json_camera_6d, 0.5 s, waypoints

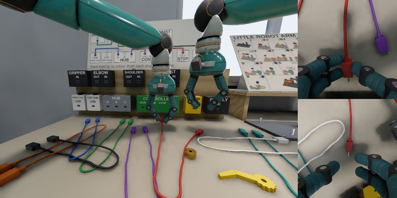R 169 16 307, 7 97 25, -74 -12 67, 22, tips 0 -20 146, 12 19 147, -12 19 147. L 47 66 359, 5 96 26, -98 -1 20, 10, tips 0 13 145, 12 -14 146, -12 -13 146. Base. Head -9 9. Camera 170, 0 -99 -16
{"right": {"position": [0.169, 0.016, 0.307], "rotation": [-0.673, 0.228, -0.703, -0.736, -0.119, 0.666], "gripper": 0.022, "thumb": [0.000, -0.020, 0.146], "index": [0.012, 0.019, 0.147], "middle": [-0.012, 0.019, 0.147]}, "left": {"position": [0.047, 0.066, 0.359], "rotation": [-0.196, 0.264, -0.944, -0.979, -0.007, 0.201], "gripper": 0.010, "thumb": [0.000, 0.013, 0.145], "index": [0.012, -0.014, 0.146], "middle": [-0.012, -0.013, 0.146]}, "base": [0.000, 0.000, 0.000], "head": [-0.164, 0.161]}

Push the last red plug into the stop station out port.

{"right": {"position": [0.165, 0.018, 0.312], "rotation": [-0.673, 0.229, -0.703, -0.737, -0.121, 0.666], "gripper": 0.022, "thumb": [0.000, -0.020, 0.146], "index": [0.012, 0.019, 0.147], "middle": [-0.012, 0.019, 0.147]}, "left": {"position": [0.042, 0.066, 0.357], "rotation": [-0.196, 0.261, -0.945, -0.980, -0.007, 0.201], "gripper": 0.000, "thumb": [0.000, -0.005, 0.136], "index": [0.012, 0.001, 0.140], "middle": [-0.012, 0.003, 0.140]}, "base": [0.000, 0.000, 0.000], "head": [-0.164, 0.161]}
